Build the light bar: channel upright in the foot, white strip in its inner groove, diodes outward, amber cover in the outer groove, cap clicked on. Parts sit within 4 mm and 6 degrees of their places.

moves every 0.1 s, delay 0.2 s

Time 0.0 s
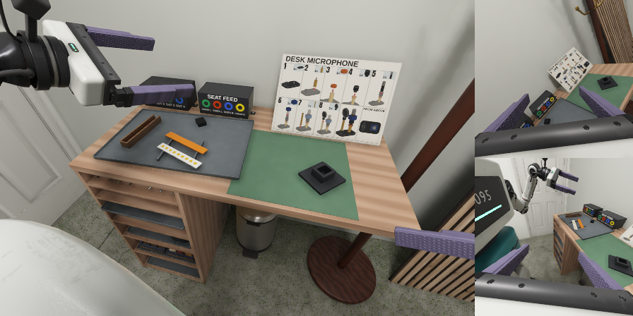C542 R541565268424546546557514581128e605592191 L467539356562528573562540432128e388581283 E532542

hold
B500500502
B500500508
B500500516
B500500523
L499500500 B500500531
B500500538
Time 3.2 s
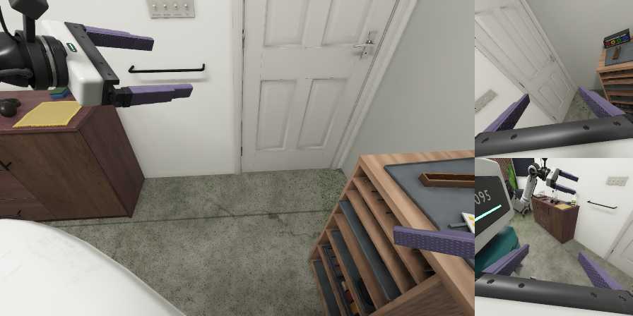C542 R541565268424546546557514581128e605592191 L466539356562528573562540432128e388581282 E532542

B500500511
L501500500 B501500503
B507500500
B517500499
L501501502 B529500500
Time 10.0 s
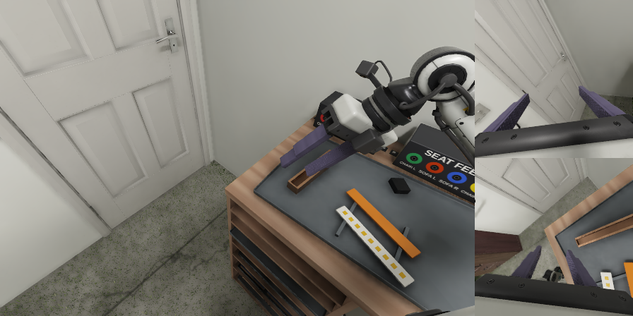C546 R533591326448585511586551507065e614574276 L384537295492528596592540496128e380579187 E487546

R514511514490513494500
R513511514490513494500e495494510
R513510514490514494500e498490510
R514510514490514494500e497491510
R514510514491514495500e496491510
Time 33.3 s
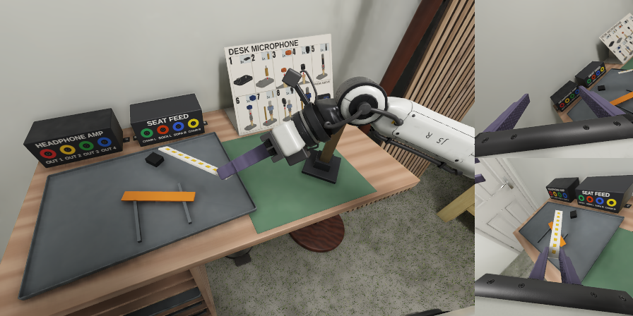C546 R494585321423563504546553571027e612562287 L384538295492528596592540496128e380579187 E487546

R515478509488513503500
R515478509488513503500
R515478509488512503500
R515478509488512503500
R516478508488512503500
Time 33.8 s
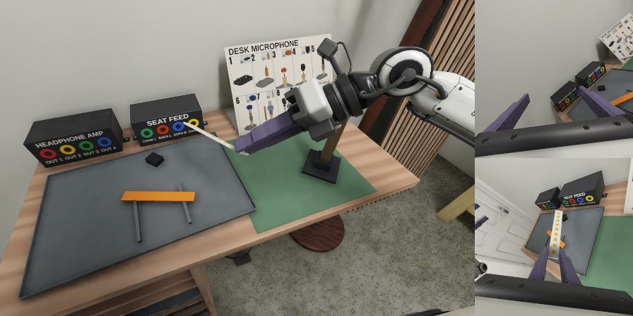C546 R503573326420560508557570543027e618556283 L384538295492528596592540496128e380579187 E487546

R516478508488512503500
R515478509487513503500
R515478509487513503500
R515478509488512503500
R516479508488512503500
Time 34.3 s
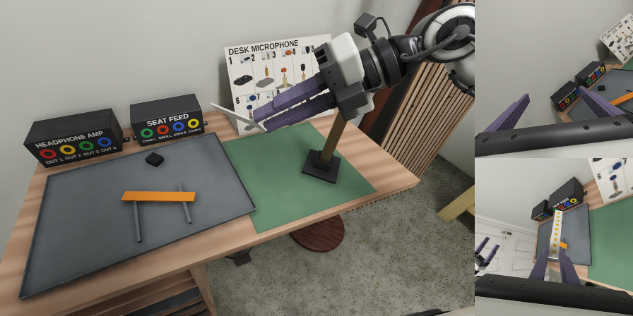C546 R512560330420558513559580510027e622550280 L384538295492528596592540496128e380579187 E487546

R516478509488513503500
R516478509488513503500
R515479509488512503500
R516480508488512503500
R516480509488513503500
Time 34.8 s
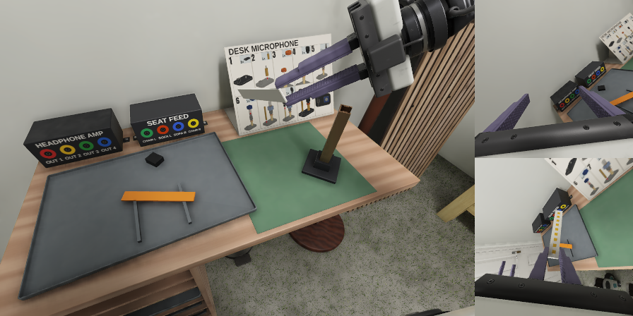C546 R521548335420558518553581477027e623545279 L384538295492528596592540496128e380579187 E487546

R516481509488513503500
R516482509488512503500
R516482509488512503500
R516483508488512503500
R515484508488513503500
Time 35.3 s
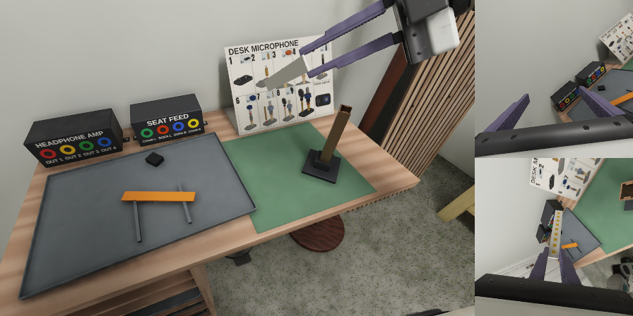C546 R530537340422558524539575446027e624542279 L384538295492528596592540496128e380579187 E487546

R516484509487513503500
R516486509487512503500
R516487508488512503500
R516488508488513503500
R516489508488513503500
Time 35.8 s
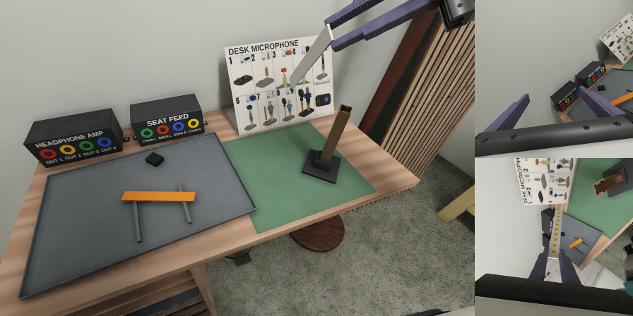C546 R539529345425560528519560422027e623538280 L384538295492528596592540496128e380579187 E487546

R516491509488513503500
R516493509488512503500
R516494508488512503500
R516495508488513502500
R516497508488513502500
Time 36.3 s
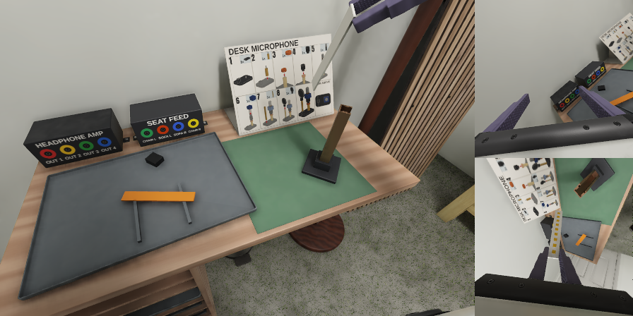C546 R548524349429563531495539408027e621535282 L384538295492528596592540496128e380579187 E487546

R516498508488513503500
R517499508488513503500
R517501508488512503500
R516503507488512503500
R514505507489511502500
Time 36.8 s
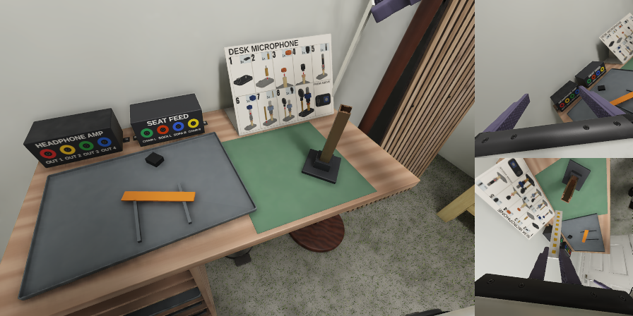C546 R557523354433567532470516406027e620533284 L384538295492528596592540496128e380579187 E487546

R511505506492509502500
R508506504494506502500
R505506502496504501500
R502504500
hold
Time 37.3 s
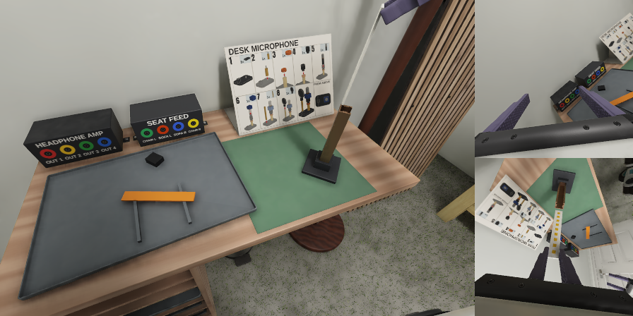C546 R563526357435569532456500410027e620532283 L384538295492528596592540496128e380579187 E487546

R500500500
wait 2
R500501500
R500503500
R500506500500499499500
R500507500
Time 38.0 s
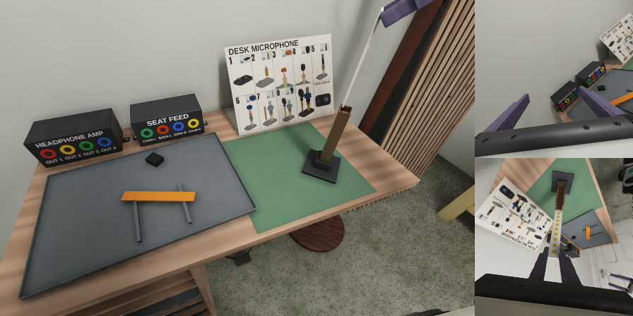C546 R563527357435569532456500410027e621533283 L384538295492528596592540496128e380579187 E487546

R500507500
R500507500501500500500
R500506500
R500504500
hold
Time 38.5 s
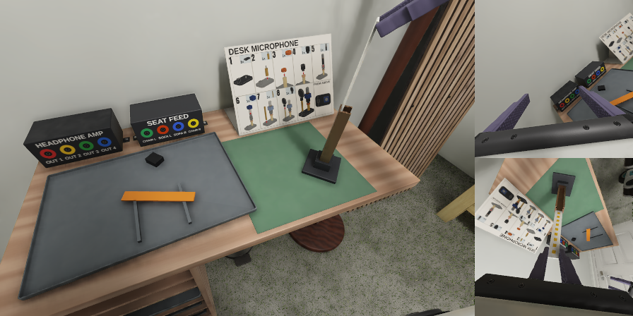C546 R563531357436570532457501410027e622534281 L384538295492528596592540496128e380579187 E487546

hold
hold
R500504500
R500509500
R500517500
R500524500
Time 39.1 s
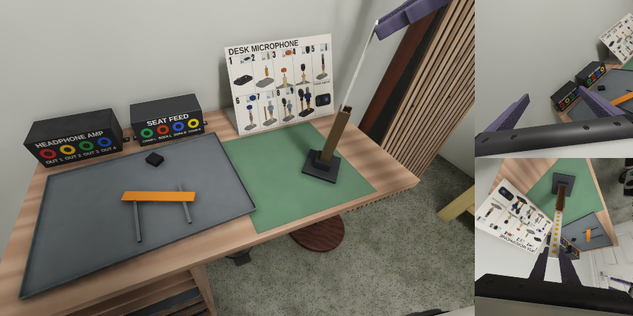C546 R563533357436570532457501410027e623535280 L384538295492528596592540496128e380579187 E487546

R501531500
R501535500
R500537500
R500537500
R500536500
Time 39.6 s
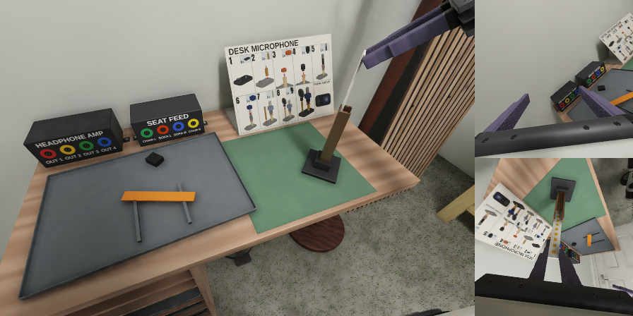C546 R563549357436570532457501410027e628539272 L384538295492528596592540496128e380579187 E487546

R500534500
R500529500
R501522500
R501514500
R500508500
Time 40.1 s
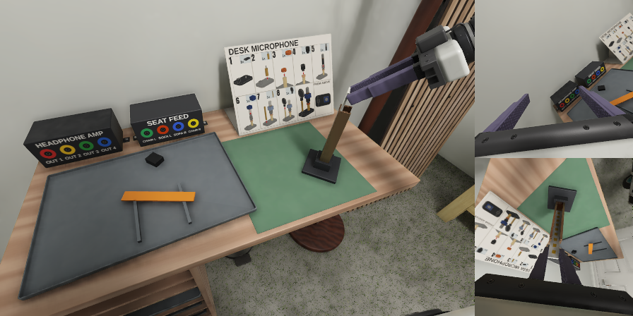C546 R563567357436570532457501410027e630541267 L384538295492528596592540496128e380579187 E487546

R500504500
hold
hold
R500500500500500500519
hold
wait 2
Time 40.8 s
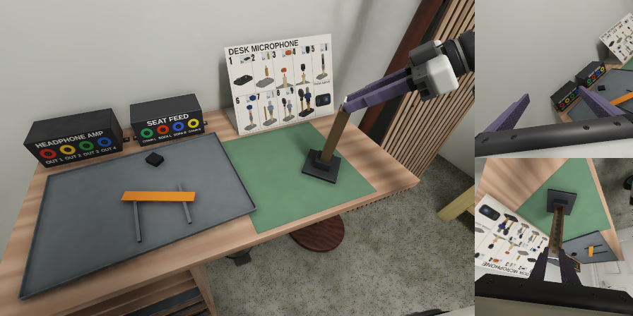C546 R563571357436570532457501410027e631541266 L384538295492528596592540496128e380579187 E487546

hold
hold
hold
hold
R500499500
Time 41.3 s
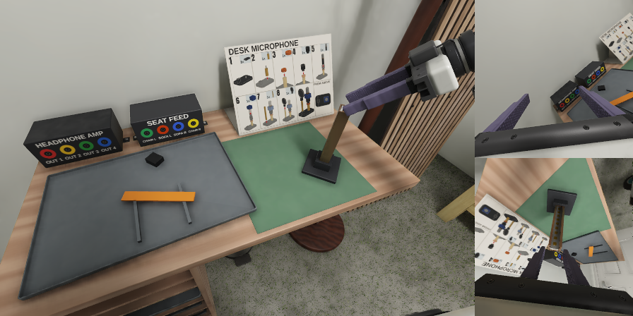C546 R563571357436570532457501410046e631541266 L384538295492528596592540496128e380579187 E487546

R500497499
R500494498501499500500
R497490497504496499500
R494488496507493498500
R491489495510491498500
R488490494511489498500
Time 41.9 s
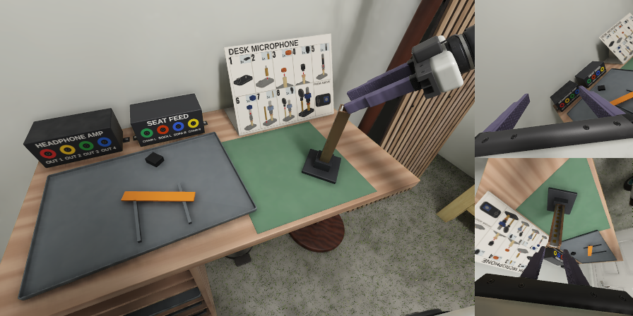C546 R562567356435569532461506408046e631540266 L384538295492528596592540496128e380579187 E487546

R486491494512488497500
R485493494513487497500
R485496494512487497500
R484498494512488497500
R483499495513488497500
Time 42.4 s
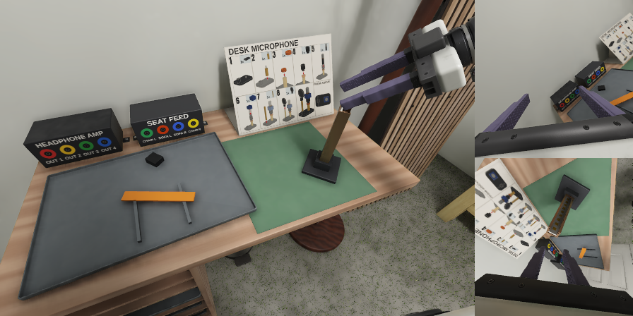C546 R555562352431565532483529406046e631540265 L384538295492528596592540496128e380579187 E487546

R483500495513487497500
R483501495512487497500
R483503495512488498500
R483504495512488498500
R483504495513488497500
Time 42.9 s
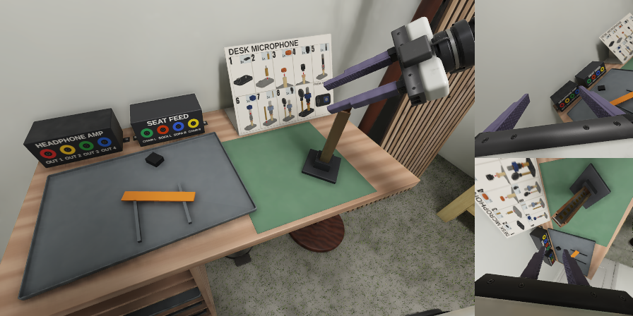C546 R546562350428562531507551414046e631541266 L384538295492528596592540496128e380579187 E487546

R483504495513488497500e498500505
R483505494512487497500
R483505495512488497500
R483506495512488497500
R483505495513488497500
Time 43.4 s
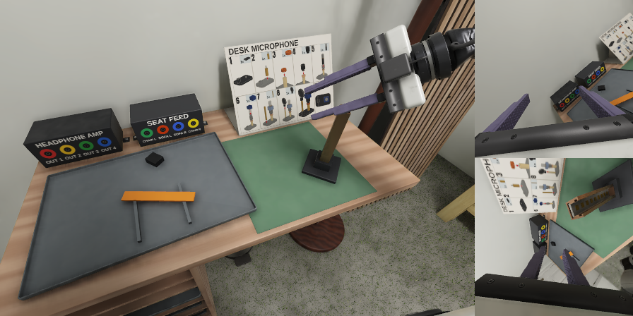C546 R536565347424559527529569434046e630542269 L384538295492528596592540496128e380579187 E487546

R483506495513488497500
R483507494512487497500
R483507494512487497500
R483507495512488498500
R483507495512488498500
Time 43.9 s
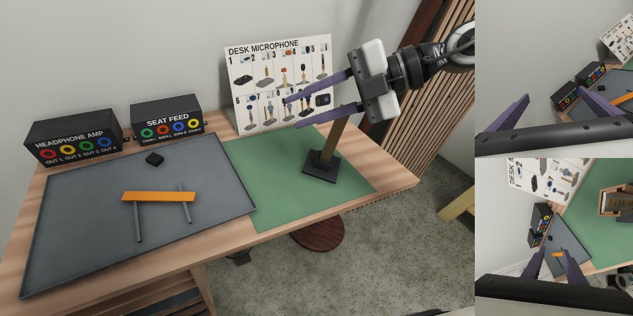C546 R526568344421557523547580461046e627546273 L384538295492528596592540496128e380579187 E487546

R483508494513488497500
R483509494513488497500
R483509494512488497500
R483509495512488497500
R483510495512487497500
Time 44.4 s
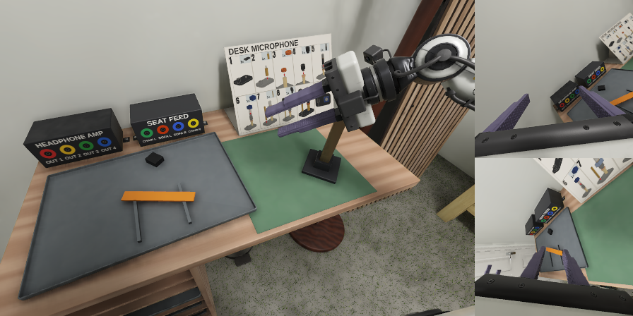C546 R517573340419556518556582494046e623550278 L384538295492528596592540496128e380579187 E487546

R484511494513487497500
R484511494513488497500
R483511495512488497500
R483511495512488497500
R484512494512488497500
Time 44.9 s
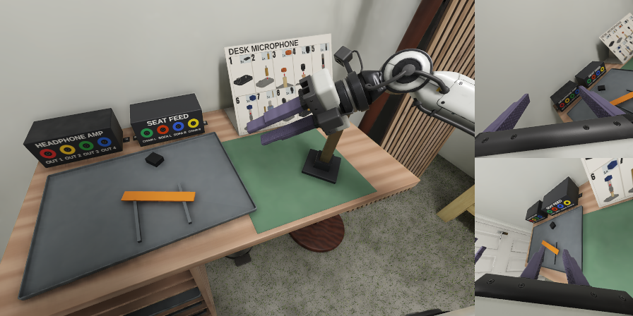C546 R507579337419558512558576528046e618555283 L384538295492528596592540496128e380579187 E487546

R484512494513488497500
R484512495513488497500
R484513495512488497500
R483514495512488497500
R483514495513488497500
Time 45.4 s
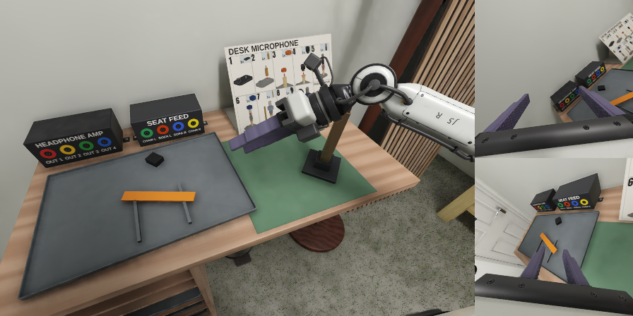C546 R498585334420560507552562558046e612560288 L384538295492528596592540496128e380579187 E487546

R484514495513488497500
R484514495512488497500e487504509
R484515495512487497500e487503509
R484515495512487497500
R484516495512488497500
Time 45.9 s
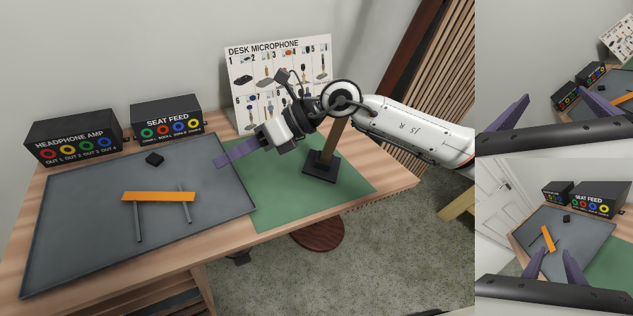C546 R489594331423564503538542582046e604563293 L384538295492528596592540496128e380579187 E487546

R484516495513488497500
R484517495513488497500
R484517495513488497500
R484517495512488497500
R486516496511489498500
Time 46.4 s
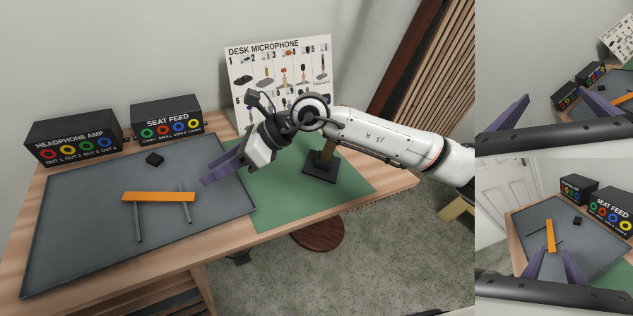C546 R479603328426568500518518597046e596567297 L384538295492528596592540496128e380579187 E487546

R489513497509491498500
R492509497506494498500
R495506499504497499500
R498503500
hold
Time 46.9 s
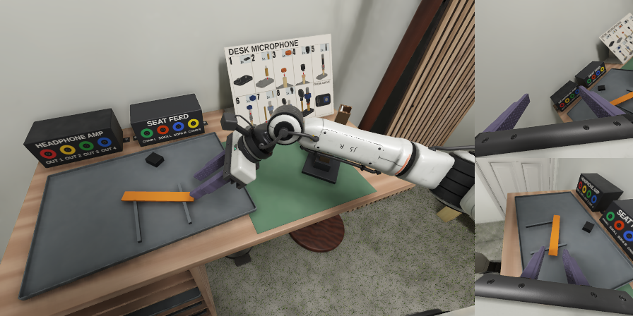C546 R473610326429571500501501600046e590569299 L384538295492528596592540496128e380579187 E487546

R500500500500500500500
hold
R499501500
R496507500
R492515500
R490518500
R491518500
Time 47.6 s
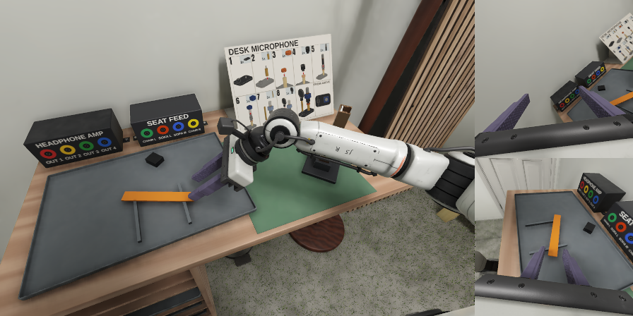C546 R471613327429571500500500600046e588571299 L384538295492528596592540496128e380579187 E487546

R494514500
R497509500
hold
R500501500
hold
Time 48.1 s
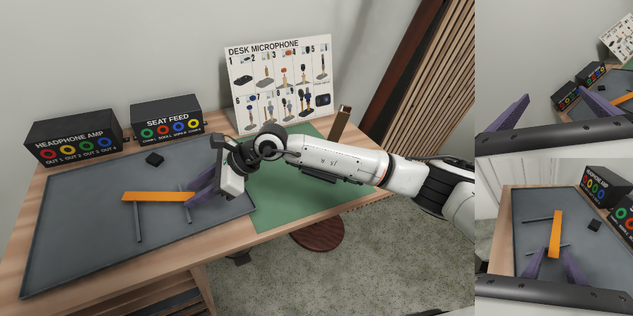C546 R468620326429571500500500600046e586574299 L384538295492528596592540496128e380579187 E487546

hold
R500500500500500500460
R500500500500500500460
R500500500500500500460
hold
R500500500500500500473
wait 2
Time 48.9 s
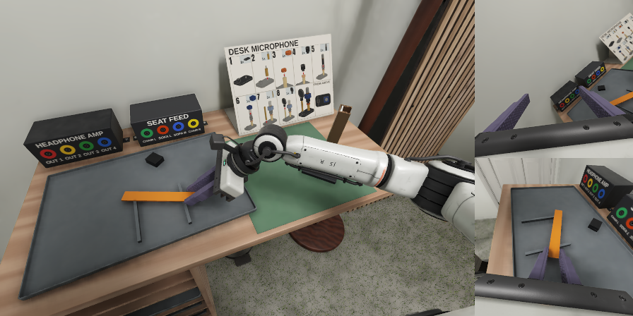C546 R468620326429571500500500600027e586574299 L384538295492528596592540496128e380579187 E487546

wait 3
R500497500
R500492500
R503486501498502500500
R506481501495504501500
R510478503493507502500
R513477504491510502500
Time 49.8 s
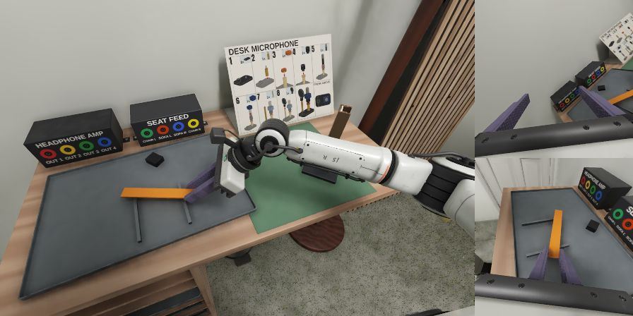C546 R469615327429570500504504600027e587572299 L384538295492528596592540496128e380579187 E487546

R515476504488511503500
R516477505487512503500
R517477505488512503500
R517477505488512503500
R517477505487512503500
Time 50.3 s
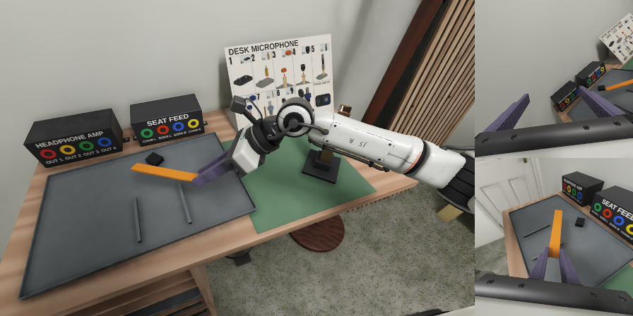C546 R478602329426567501524525594027e596567297 L384538295492528596592540496128e380579187 E487546

R517477505487512504500
R517478505488513503500
R517478505488513503500
R516477505488512503500
R517477506487512503500
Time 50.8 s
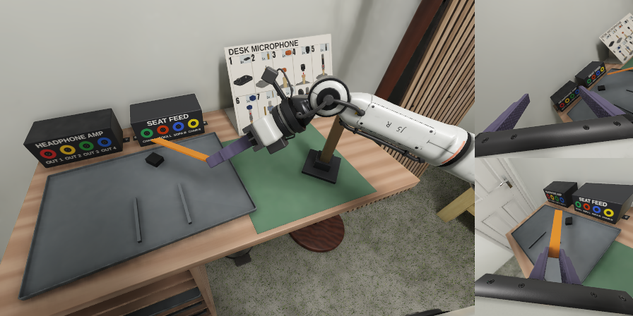C546 R487589332422563505543548576027e604562294 L384538295492528596592540496128e380579187 E487546

R517477506487512503500
R517478505488512503500
R517478505488512503500
R517478505488513503500
R517478506487513503500
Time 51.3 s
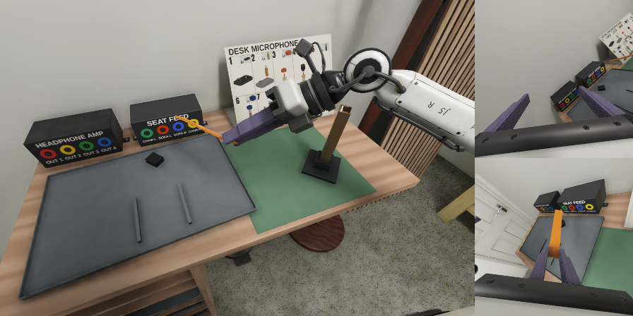C546 R497576335420560508555567550027e611557290 L384538295492528596592540496128e380579187 E487546

R517477506487512503500
R517477506488512503500
R518478505488512503500
R517477505488512503500
R517478506488513503500
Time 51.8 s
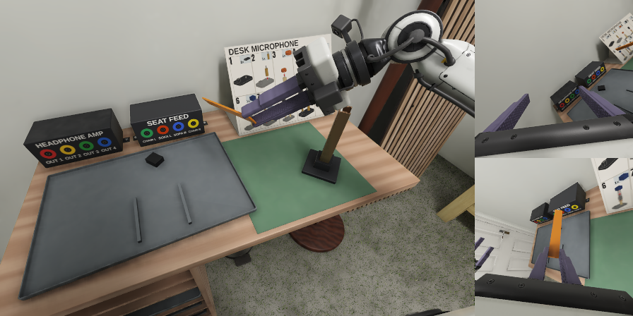C546 R507564338420558514559578518027e617551286 L384538295492528596592540496128e380579187 E487546

R518478506488513503500
R518478505487512503500
R518478506488512503500
R517479506488512503500
R517479506488513503500
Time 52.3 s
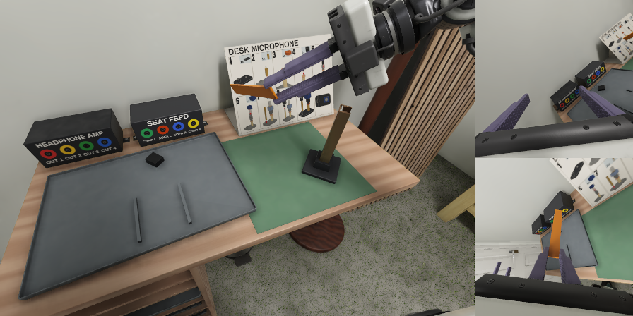C546 R517551341420557519555582484027e620545283 L384538295492528596592540496128e380579187 E487546

R518480505488513503500
R518481505488512503500
R518481506487512503500
R518482506487512503500
R517483505488512503500
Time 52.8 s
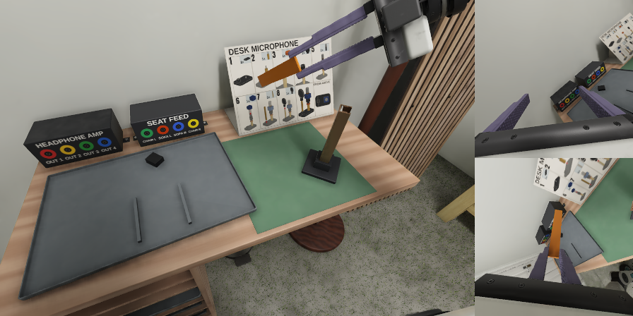C546 R527540345422558524542577452027e622541281 L384538295492528596592540496128e380579187 E487546

R517484505488513503500
R518484506488513503500
R518485506488512503500
R518487505488512503500
R518488505488513503500
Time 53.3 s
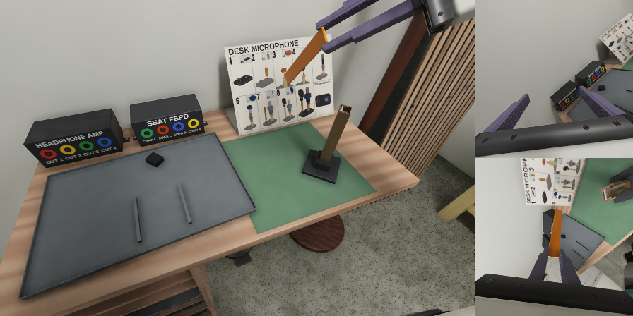C546 R537531348425560529523564427027e622537281 L384538295492528596592540496128e380579187 E487546

R518489505487513502500
R517491505487512502500
R517492506488512503500
R518494505488513503500
R519495504488513503500
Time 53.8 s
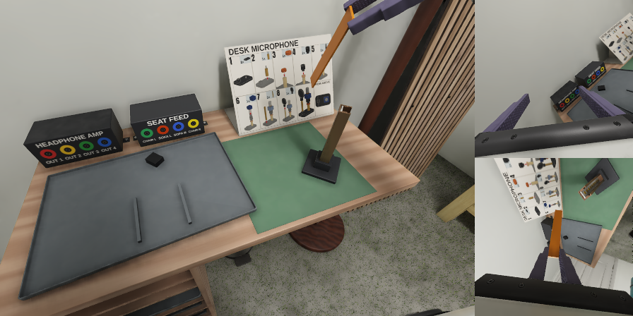C546 R547525351429564531500544410027e621534282 L384538295492528596592540496128e380579187 E487546

R518496505488512503500
R518498505488512503500
R518500505488513502500
R518501505488513502500
R517503504488512503500
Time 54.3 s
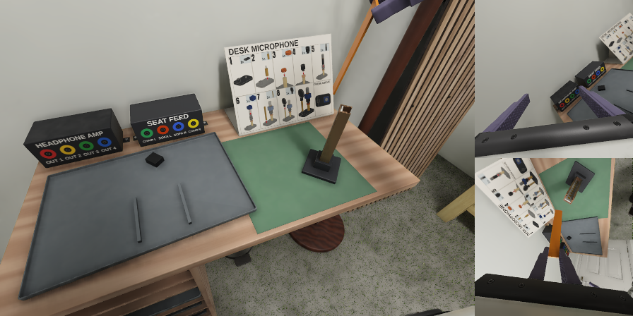C546 R557523353434567532475521405027e621531282 L384538295492528596592540496128e380579187 E487546

R516505504489511503500
R513506504491509502500
R509506502494506501500
R505505501497503500500
R502504501499502500500
